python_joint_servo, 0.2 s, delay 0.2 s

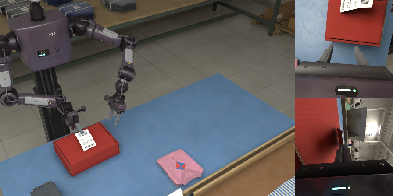R joints 3 12 -77 83 71 -12 -71, 442 1 133, 98 2 -21, 21 0 98, 0. L joints 51 51 -63 93 -67 -8 32, 501 174 174, 11 -39 -91, -99 -5 -10, 56. Torso joints 880. Base. Camera 1748 -429 1350, -67 45 -60, 56 83 -1
right.servo_j([0.058, 0.204, -1.343, 1.448, 1.242, -0.216, -1.235])
right.gripper.move(0.000)
left.servo_j([0.887, 0.890, -1.104, 1.619, -1.167, -0.135, 0.554])
left.gripper.move(0.056)
torso.move(0.880)
base.move(0.000, 0.000, 0.000)

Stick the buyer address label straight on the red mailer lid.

right.servo_j([0.048, 0.207, -1.330, 1.458, 1.215, -0.261, -1.238])
right.gripper.move(0.004)
left.servo_j([0.953, 0.721, -1.166, 1.561, -1.262, -0.275, 0.664])
left.gripper.move(0.048)
